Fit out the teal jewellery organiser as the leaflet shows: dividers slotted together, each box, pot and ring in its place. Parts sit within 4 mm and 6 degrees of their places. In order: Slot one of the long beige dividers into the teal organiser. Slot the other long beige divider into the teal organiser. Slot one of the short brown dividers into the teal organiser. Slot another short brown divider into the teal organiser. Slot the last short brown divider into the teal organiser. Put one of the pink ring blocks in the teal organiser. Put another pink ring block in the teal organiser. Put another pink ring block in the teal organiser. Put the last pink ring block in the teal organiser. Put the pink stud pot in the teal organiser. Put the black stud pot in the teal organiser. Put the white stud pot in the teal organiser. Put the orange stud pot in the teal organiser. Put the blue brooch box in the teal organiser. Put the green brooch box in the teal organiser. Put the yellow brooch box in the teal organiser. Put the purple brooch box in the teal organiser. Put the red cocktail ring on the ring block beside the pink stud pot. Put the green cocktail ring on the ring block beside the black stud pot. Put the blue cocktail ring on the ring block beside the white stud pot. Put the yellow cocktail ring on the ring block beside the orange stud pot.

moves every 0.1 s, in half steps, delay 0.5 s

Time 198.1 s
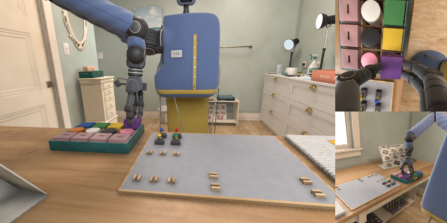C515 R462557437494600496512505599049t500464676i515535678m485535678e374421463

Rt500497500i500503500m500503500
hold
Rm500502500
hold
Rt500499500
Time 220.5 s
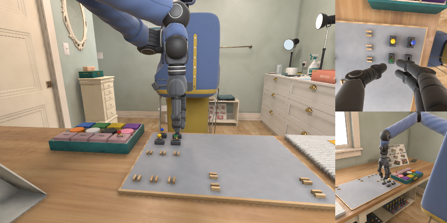C515 R509555405500600500512500599021t500478677i515522679m485521678e416421432

hold
R502500500
Rt500505500i500495500m500496500
Rt500506500i500494500m500495500
Rt500506500i500494500m500495500
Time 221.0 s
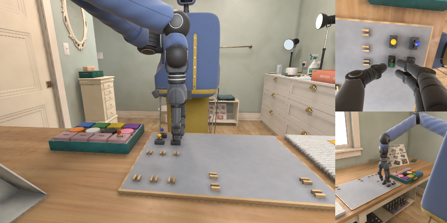C515 R509562405500600500512500599021t500478677i515522679m485521678e416425431

Rt500506500i500494500m500495500
Rt500506500i500494500m500495500
Rt500501499i500499499m500495500
Rt500500499m500495500
Rm500494500
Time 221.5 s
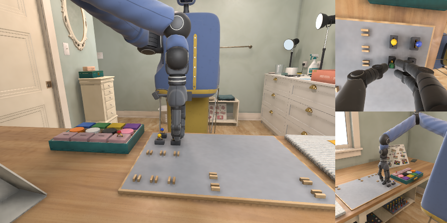C515 R508562404499600500512500599013t500482677i515517679m485517678e417426430

R502498502t500504499i500496499m500499499
Rt500506499i500494499m500499499
R502494502
R502482502i500494498
R502464502e495478510
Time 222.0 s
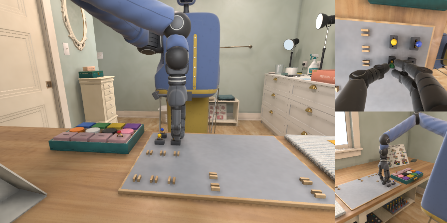C515 R508562404499600500512500599006t500485677i515516678m485509678e417426430

R502444502e493464516
R498430502e485456523
R472430502
R442440503500502500500
R416466503500504500500
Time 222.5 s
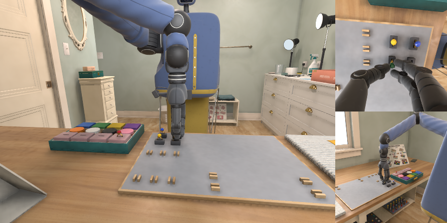C515 R508559404499600500512500599003t500487677i515516679m485509677e416423431

R400490502502504502500e419500549
R394504502502504502500e419504551
R394502502500504502500e419508555
R394500502500504502500e421510557
R394502502500504502500e425512559
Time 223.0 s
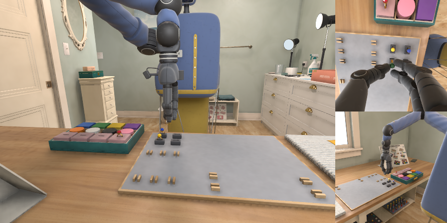C515 R497543405500600499513501599003t500487677i515516679m485509677e404414442

R394502502500506502500e429514558
R396502504e433516558
R406506502500504502500e443516553
R418514503500504502500e454520543
R448522501
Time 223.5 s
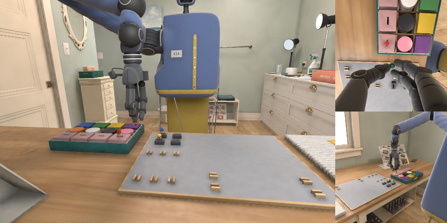C515 R466545405499600500517500599003t500487677i515516679m485509677e382415458

R474526502
R492522500
R500512502
R502504502
R502500502
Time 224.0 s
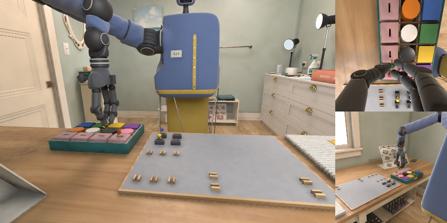C515 R442548406499600501520499598003t500487677i515516679m485509677e368420471

hold
R502498502
hold
hold
hold
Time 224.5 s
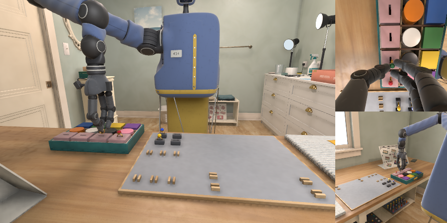C515 R441552406499600501520500598003t500487677i515516679m485509677e367422470

R500498500
R498502500
R496502500
R498500500
R502500502
R502502502
R502502502
R502502502
hold
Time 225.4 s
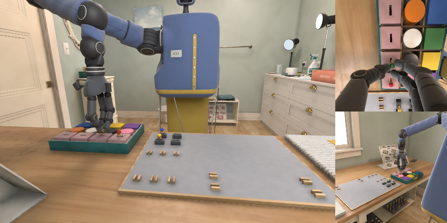C515 R440553406499600501520500598003t500487677i515516679m485509677e367423471

R502496502
hold
hold
hold
hold
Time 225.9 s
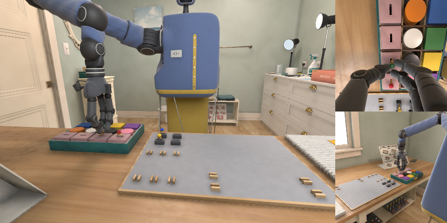C515 R440554406499600501520500598003t500487677i515516679m485509677e367423470

hold
R502498500
R502498498
R502498498
R502498496
R502498496
R502498496498500500500
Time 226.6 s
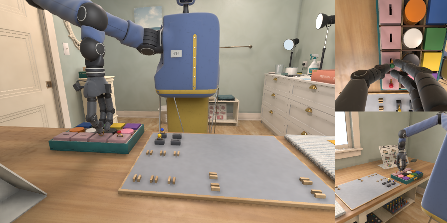C515 R440554406499600501520500598003t500487677i515516679m485509677e367423470

R502498500
R502498504
R502498506
R502498506
R502498506
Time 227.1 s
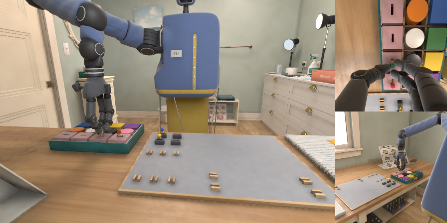C515 R440554404499600500521500598003t500487677i515516679m485509677e367424470

hold
hold
hold
hold
R502500500500502500500
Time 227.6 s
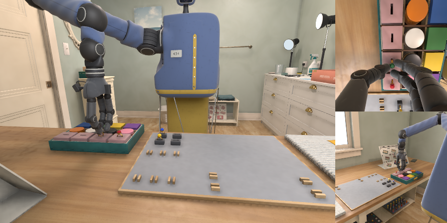C515 R440555405499600500520500598003t500487677i515516679m485509677e367424470

R502504500
R502506500
R502504502
R502502502
R502502502t500503499i500496499
Rt500501500i500499500
Rt500499500i500501500m500501500
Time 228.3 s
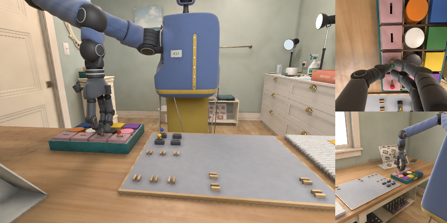C515 R440555405499600500521500598003t500487677i515516679m485509677e367424470

Rt500498500i500502500m500503500
Rt500496500i500503500m500504500
Rt500495500i500504500m500505500
Rt500492499i500506499m500510500
Rt500494499i500502499
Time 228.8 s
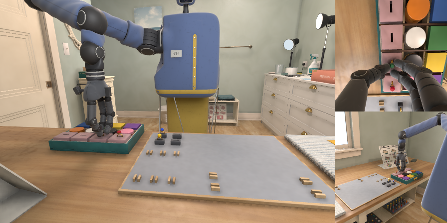C515 R440557405499600500521500598004t500486677i515516679m485509677e367425470

Rt500497499
Rm500503501
hold
hold
R502480502
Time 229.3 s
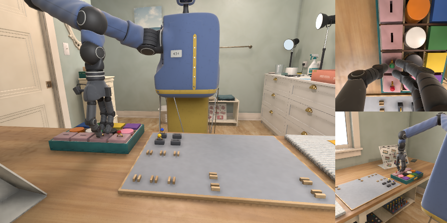C515 R440557405499600500521500598018t500479677i515522679m485517677e367425469

R506462504
R527452508
R549454515500498500500e519472491
R573472522500496500500e534478472
R592490529502496500500e542490457
R598502530502496500500e545498451
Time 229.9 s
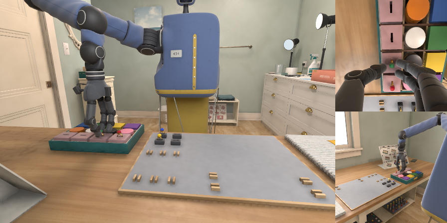C515 R440554405499600500521500598021t500477676i515522678m485521678e367424471

R598502530500494498500e547496453
R598500532500494498500
R598498532500496498500
R598500530500496498500
R594502528500494498500e561500452
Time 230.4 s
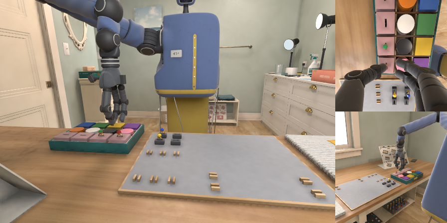C515 R458547410499600500519500598021t500477676i515522678m485521678e377418462

R580508525e556502459
R561514520502498498500
R537518514
R516520505
R504516502
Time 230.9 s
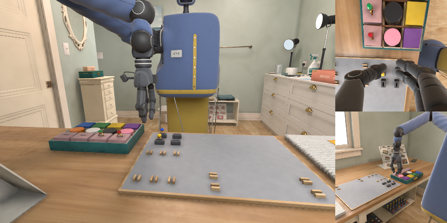C515 R484548418499600499514501599021t500477676i515522678m485521678e394416447

R502508502
R502502502
R502500502
R502500502
hold
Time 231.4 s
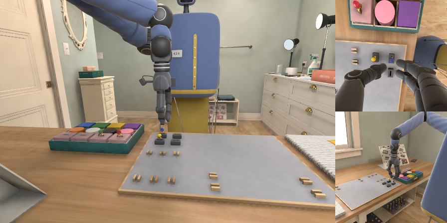C515 R496553421500600500513500599021t500477676i515522678m485521678e401420441

hold
hold
hold
R502514500
R502530500
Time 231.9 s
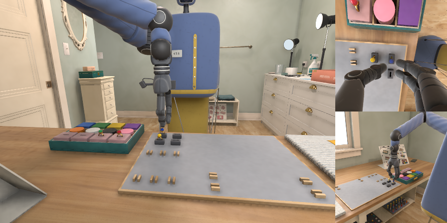C515 R496554421500600500513500599021t500477676i515522678m485521678e401420441

R502536500498498502500
R500530502e505518490
R502516502
R502502502500500500500
hold
Rt500503501i500495500m500495500
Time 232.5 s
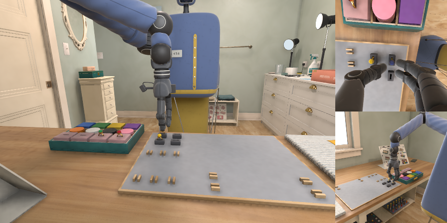C515 R496560421500600500512500599021t500477676i515522678m485521678e402424439

R502498502t500504501i500494500
Rt500505500i500494500m500494500
Rt500506500i500494500m500494500
Rt500506500i500494500m500494500
Rt500506500i500499500m500494500
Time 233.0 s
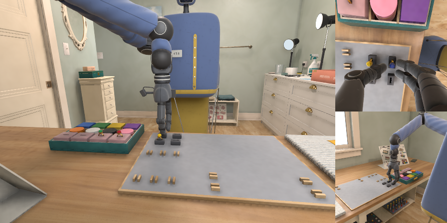C515 R496562421500600500512500599020t500478677i515521678m485520678e402425438

Rt500500499i500500499m500494500
Rt500503498i500495498m500499499
R502496502t500504498i500492497m500499498
R502482502m500500499
R502466502
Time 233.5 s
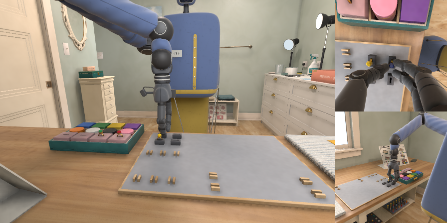C515 R496562421500600500512500599006t500485678i515515680m485511678e402425438

R502448502i500494498
R498434500e487458525
R478430497e470456538
R453436493500502500500e451466551
R427462488500504500500e433488556
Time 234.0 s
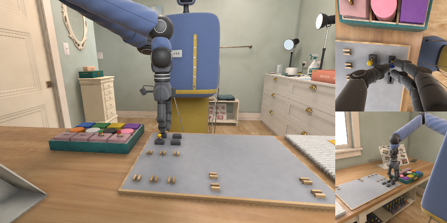C515 R496559421500600500512500599004t500486677i515515679m485509677e402423439

R407490484502504502500e425506555
R399502482502504502500e425516555
R401502482e429516556
R401500482500504502500e433514558
R401500484e437516558
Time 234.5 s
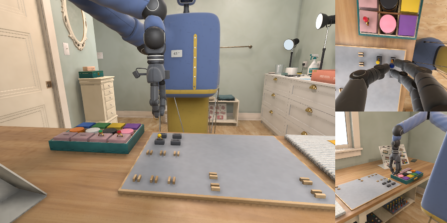C515 R486543419500600499513501599004t500486677i515515679m485509677e392413451

R401500484500504502500e441518558
R401502482500504502500e447518555
R401502482500504502500e453518553
R403500482498504502500e457518551
R413508485498504504500e464520540
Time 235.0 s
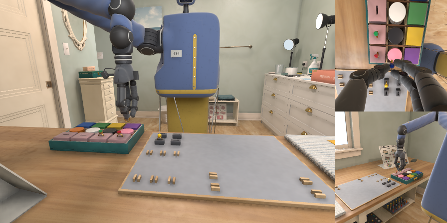C515 R457545414500600501516499599004t500486677i515515679m485509677e372417467

R431516488e473522526
R459524492500502502500e485520511
R482524497
R496518500
R500508502
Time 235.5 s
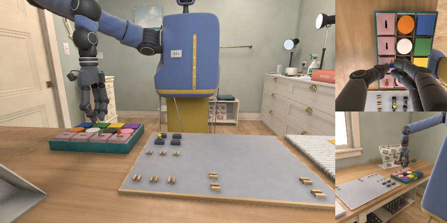C515 R430546410499600501520499598004t500486677i515515679m485509677e360421482

R502504502
R502502502
hold
hold
hold
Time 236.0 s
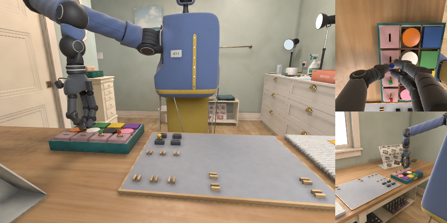C515 R423552409499600501521499598004t500486677i515515679m485509677e358425483

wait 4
R498498502496498500500
R496500502492498502500
hold
R500500502
hold
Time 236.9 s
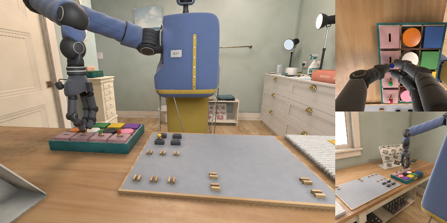C515 R423553409499600501521499598004t500486677i515515679m485509677e358425483

R502502502
R502502502
R502502502
R502500500498500500500
R502496502500500500500
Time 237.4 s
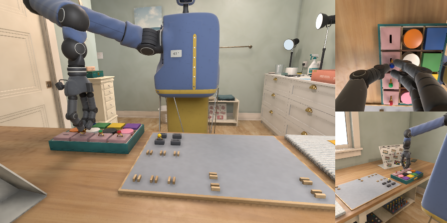C515 R422553409498600498520503598004t500486677i515515679m485509677e357426484

R502496502500500500500
hold
hold
hold
hold
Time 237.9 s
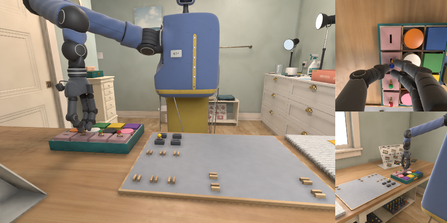C515 R422554409498600498520503598004t500486677i515515679m485509677e356427484

R502498500
R502498498
R502498496
R502498496
R502498496
R502498496
R502496500
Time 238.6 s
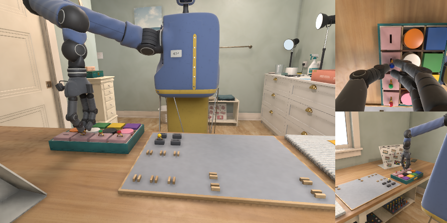C515 R422554408498600497520503598004t500486677i515515679m485509677e356427484

R502496504
R502498506
R502500508
hold
hold
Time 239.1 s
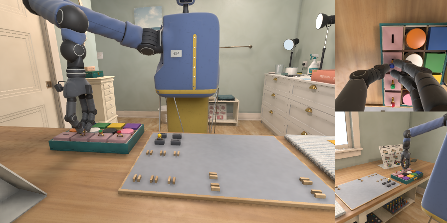C515 R422555407498600497520503598004t500486677i515515679m485509677e357427483

hold
hold
hold
R502500500
R502502500502500498500
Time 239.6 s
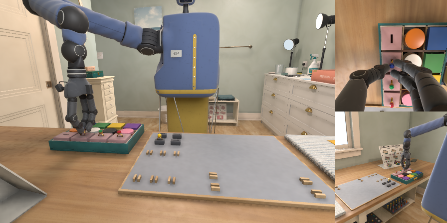C515 R422555408498600497520503598004t500486677i515515679m485509677e356427484

R502504500
R502506502
R502504502
R502502502t500503499i500495498
Rt500501500i500498500
Rt500499500i500501500m500501500
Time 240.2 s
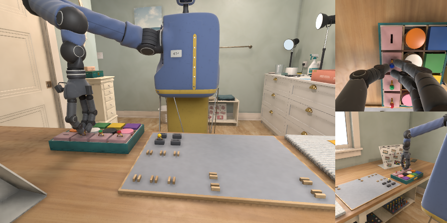C515 R422556408499600498520502598004t500486677i515515679m485509677e356428483

Rt500498500i500502500m500503500
Rt500496500i500503500m500504500
Rt500495500i500504500m500505500
Rt500494500i500505500m500509501
Ri500503499
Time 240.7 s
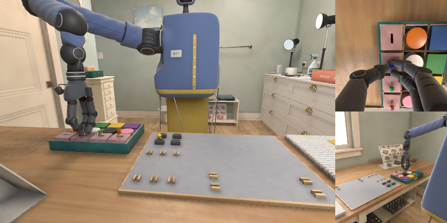C515 R422557408499600498520502598005t500485677i515516679m485509677e356428483

Rm500506501
Rm500503500
hold
hold
R502480502
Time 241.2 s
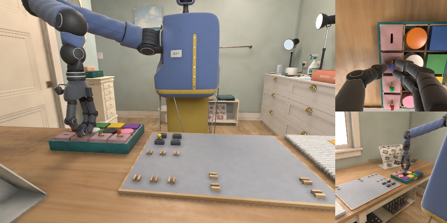C515 R422557408499600498520502598017t500479677i515521679m485517678e356429483

R506460502
R526450502
R552452501e523470481
R580470499502498500500e536476458
R600488500502496500500e545486441
R606500500502496500500e550490435
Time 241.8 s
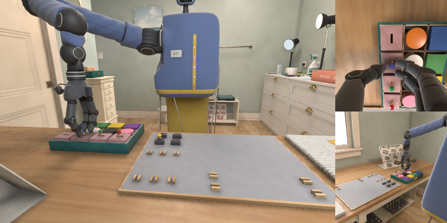C515 R422555408499600498520502598021t500477677i515521678m485521678e356427484

R604500500e554492435
R604500502500496498500e554496439
R606498502500496498500e558496438
R606500502500496498500e562498438
R604500502502496498500e565500440
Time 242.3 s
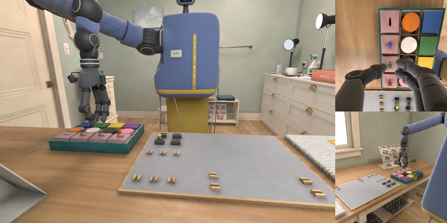C515 R441547407499600499518502598021t500477677i515521678m485521678e367420471

R604500502502496498500e567502442
R602500500500496498500e567504446
R588506503e559506454
R570510502500498498500
R542516501
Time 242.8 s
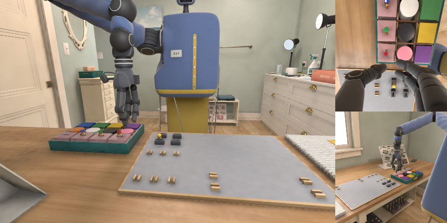C515 R470548407499600499515501599021t500477677i515521678m485521678e386418453

R518522501
R504518502
R502510502
R502504502
hold
